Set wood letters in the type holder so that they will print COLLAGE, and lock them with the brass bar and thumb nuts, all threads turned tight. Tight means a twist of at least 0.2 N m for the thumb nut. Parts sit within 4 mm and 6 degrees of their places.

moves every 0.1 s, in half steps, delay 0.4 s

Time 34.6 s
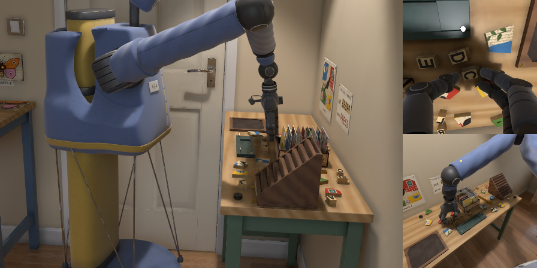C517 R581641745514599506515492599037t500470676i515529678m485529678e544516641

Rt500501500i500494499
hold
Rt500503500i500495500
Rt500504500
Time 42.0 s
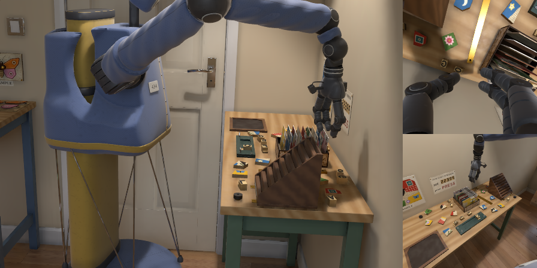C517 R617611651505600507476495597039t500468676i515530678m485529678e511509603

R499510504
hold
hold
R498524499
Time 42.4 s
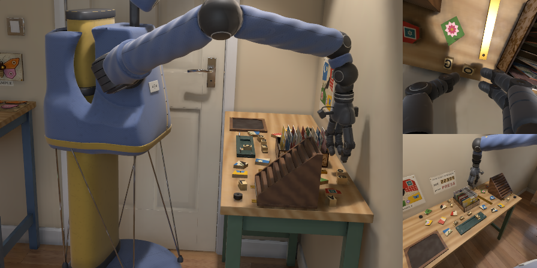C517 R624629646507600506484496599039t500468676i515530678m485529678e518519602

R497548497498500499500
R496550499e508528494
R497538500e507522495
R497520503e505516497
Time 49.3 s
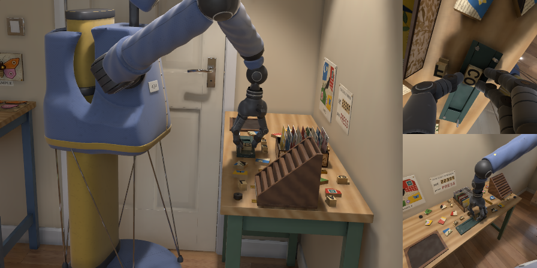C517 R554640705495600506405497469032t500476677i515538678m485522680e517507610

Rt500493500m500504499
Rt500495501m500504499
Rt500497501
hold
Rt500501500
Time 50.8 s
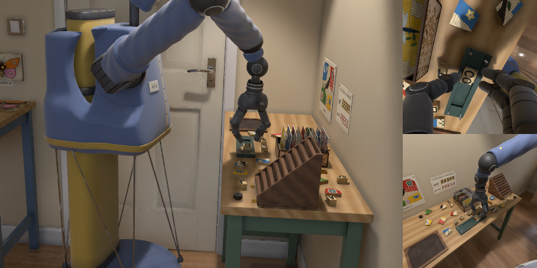C517 R553631698495600507402497480041t500468677i515533678m485530679e510503606

R481492384496552502500e408532435
R482494382496552502500e409534441
R482494382495552503500e414538448
R482494382495552503500e416540454
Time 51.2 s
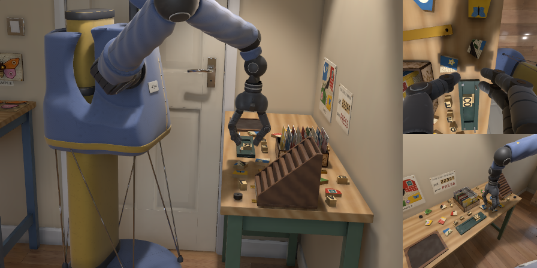C517 R550628673497600507402495517039t500469677i515530678m485530678e489507589

R482496382496552502500e418542459
R482498382494552501500e422544462
R482502387493550502500e431546467
R484508394495548503500e440546472
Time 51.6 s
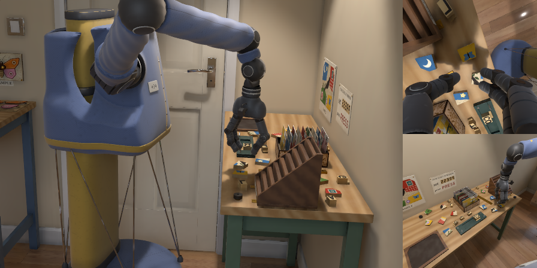C517 R546627647497600507415494553039t500469677i515530678m485530678e468514576

R488516420496536502500e460538480
R492522450496524502500e477528487
R496514476e492516494
Re497504497
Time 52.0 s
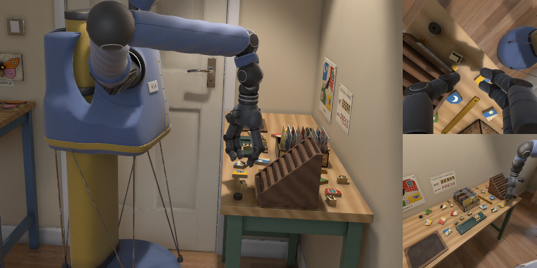C517 R542627622499600506441494581039t500469677i515530678m485530678e450524567

hold
R500496503498500499500
R499502502
R499520502498502499500
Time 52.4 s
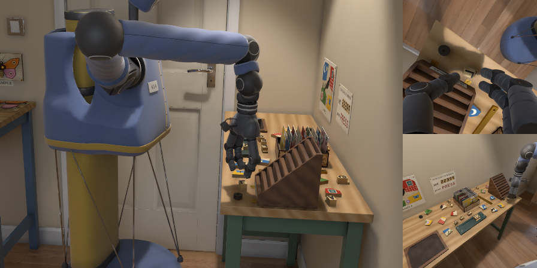C517 R541631612499600506454494589039t500469677i515530678m485530678e444530564

R497540503
R497544503498502499500
R499534504
R497518503
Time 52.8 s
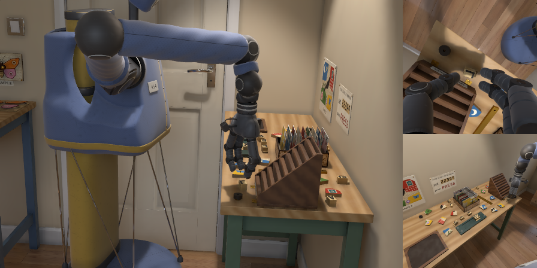C517 R541632612499600505454495589039t500469677i515530678m485530678e444530564

R499504502
hold
hold
Rt500507500i500507500m500496501
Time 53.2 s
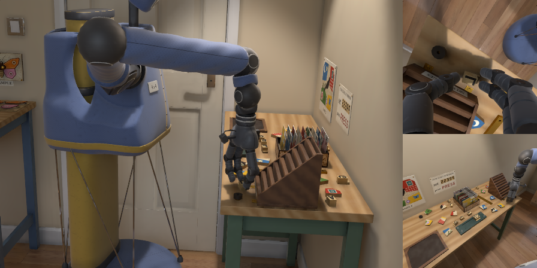C517 R541641612500600504455496589039t500469677i515530678m485530678e446533563

hold
Rt500506500i500507500m500496501
Ri500504500m500495500
Rm500495500
Rm500494500
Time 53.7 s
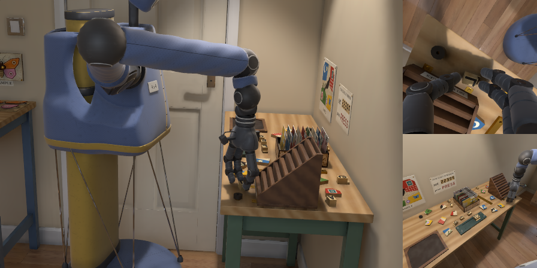C517 R541641612500600504455496589037t500472677i515533678m485529678e446534563

Rm500494500
Rt500501500m500494499
Rt500502500m500494499
Rt500504499
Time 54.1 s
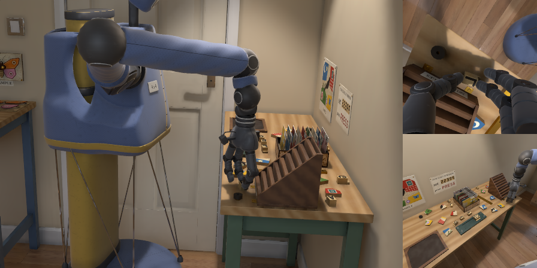C517 R541641612500600504455496589033t500475677i515538678m485524679e445534563

Rt500505499
Rt500506498
R497492503
R498470506e495488503
R500446516498496499500e498474509
R507436555498480499500e517460514
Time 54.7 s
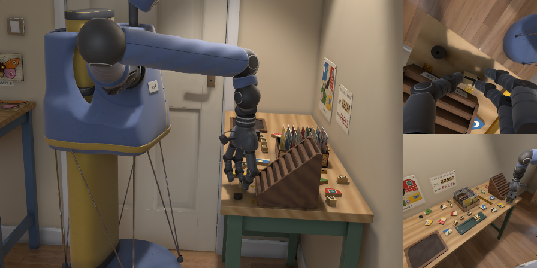C517 R541641612500600504455496589033t500475677i515538678m485521680e445534563

R512440595498462496500e542450524
R515458621498452496500e560446531
R516476629498448496500e572450535
R516490632498448496500e581454540
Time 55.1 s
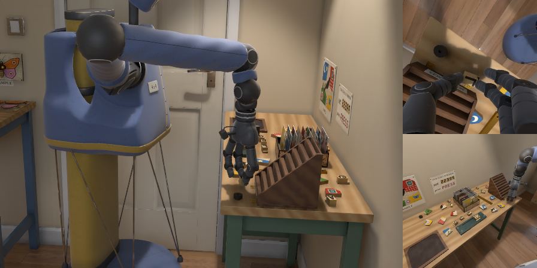C517 R541635613500600504454497589032t500476676i515538678m485522680e445531564

R515494631500448497500e583456544
R515496634500446497500e589458549
R515496634499448494500e591462556
R515496636499448494500e593462563
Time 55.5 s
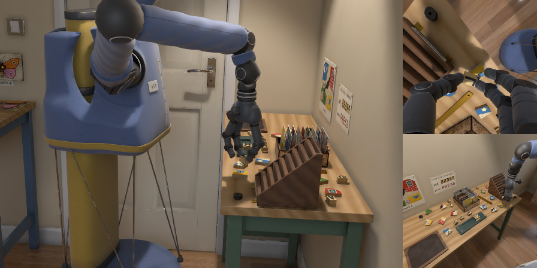C517 R544626636502600502428500570032t500476676i515538678m485522680e458518571

R516496635498446496500e597466571
R516498635498446496500e598468580
R516502632498448496500e594474584
R515508631498450496500e593480589
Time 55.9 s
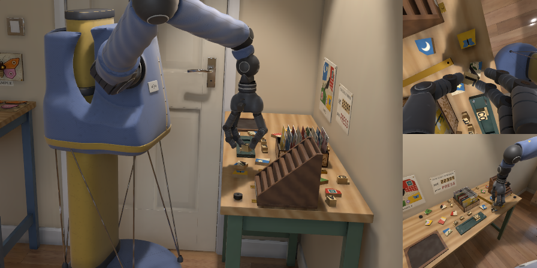C517 R548626664504600501407504537032t500476676i515538678m485522680e478507584

R513514617498454499500e585490585
R508522584498466499500
R505526548500480497500
R501518521
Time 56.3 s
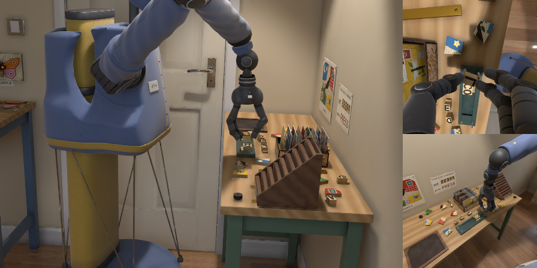C517 R551626692507600500400507498032t500476676i515538678m485522680e501497603

hold
hold
hold
hold
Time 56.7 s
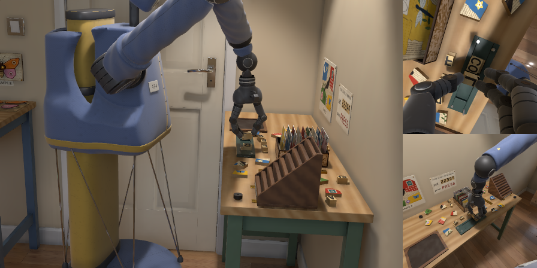C517 R553631710508600499404507473032t500476676i515538678m485522680e516496619

hold
R499508502502498501500
R497516500503496500500
R497518500503498500500
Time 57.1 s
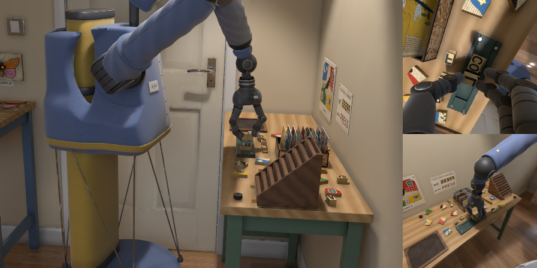C517 R554631711508600500404508473032t500476676i515538678m485522680e517497619

R499516502
R499512502
R496508502
R493506502
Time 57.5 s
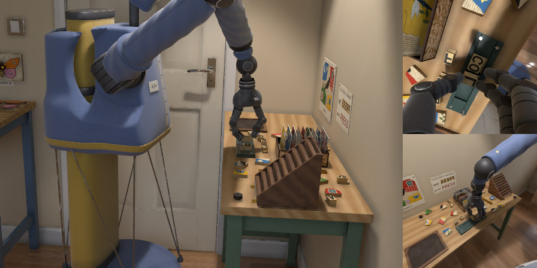C517 R554633711508600501405508471032t500476676i515538678m485522680e517499618

R493504502499500502500
R497502503501500508500e503504503
R503502503500500516500
R506504502501500521500
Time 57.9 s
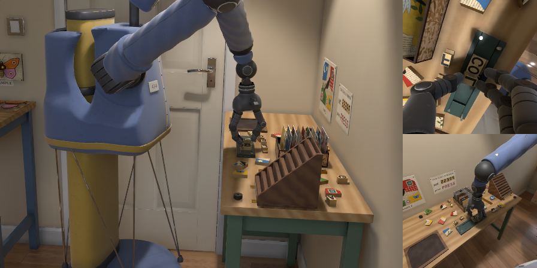C517 R553637711508600502404508472032t500476676i515538678m485522680e519501617

R507506501501500521500t500499500
R507506498500500513500
R503504497501500506500
R498500499t500502500
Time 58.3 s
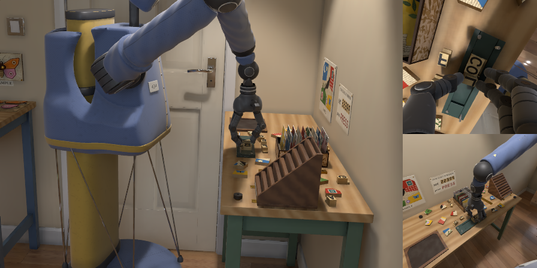C517 R553638711502600502404503472032t500476676i515538678m485522680e520501618

Rt500504500
Rt500506500
hold
Rt500502499
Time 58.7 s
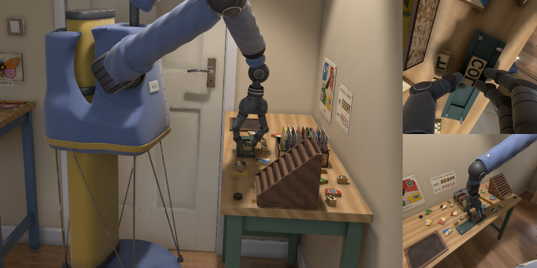C517 R554639710491600502404492472033t500474677i515538678m485521680e522504618

Rt500495499m500505500
R499500502499500502500t500496498m500504499
Rt500496498
Rt500494499m500505499
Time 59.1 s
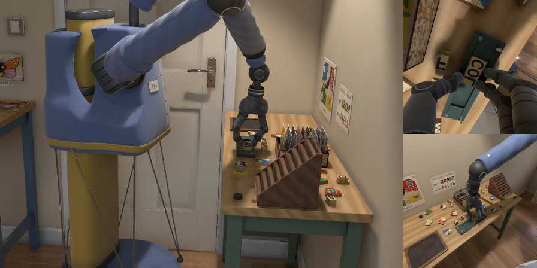C517 R554639710492600503404493472032t500475678i515538678m485522680e522504618

Rt500494501m500505500
Rt500497501
Rm500503499
Rt500501500
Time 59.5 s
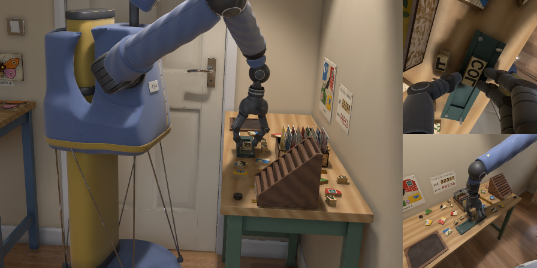C517 R554640710491600502404492472038t500472676i515538678m485525679e523504618

hold
Rt500501500
hold
hold
R499472502t500501500i500495500m500499500
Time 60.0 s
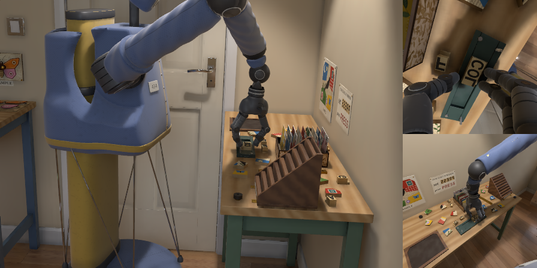C517 R554639710491600502404492472045t500467676i515538678m485530678e523504618

R500442503
R507412504498504499500e462452500
R519394508497510500500i500495500e460444508
R547396515497522500500t500501500i500499500m500499500e475450524
R573412521494534501500t500505499i500497499m500496499
R598442526492544501500t500501500i500499500m500499500
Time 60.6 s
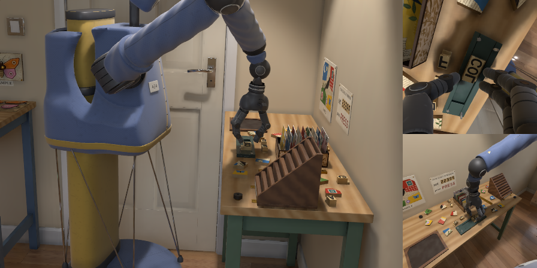C517 R554634710491600502404492472042t500468676i515535678m485530678e520501618

R611474529492552501500t500499500i500498500m500501500
R615504530491554498500e562518569
R617520531491554495500e567526573
R614530531491554495500e573536572
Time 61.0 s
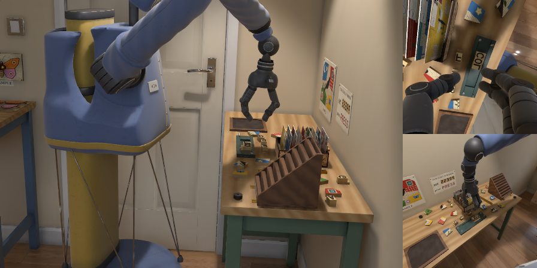C517 R564613712492600501401492487038t500470676i515532678m485529678e515490623

R611538529491554495500e574546568
R602556527491550495500e572556564
R589568524494542495500e565562556
R559566517497528495500
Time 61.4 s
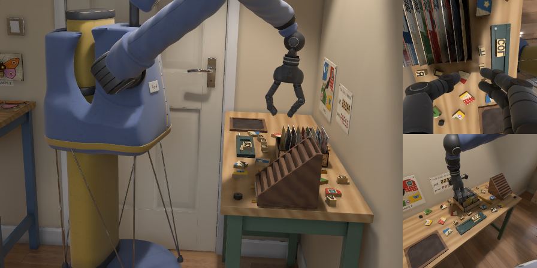C517 R589612718491600499404492526038t500469676i515530678m485529678e527493638

R528556507497514495500
R509532502
hold
hold
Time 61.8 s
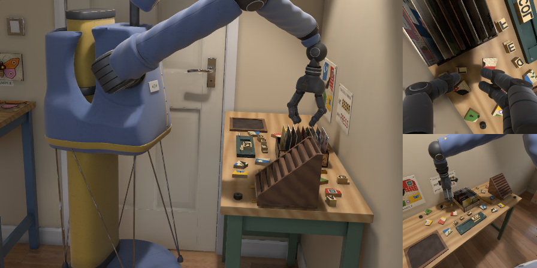C517 R611622724492600496420495559039t500469676i515530678m485530678e542503653

R497498503500500500500
hold
R500502500
R500522497
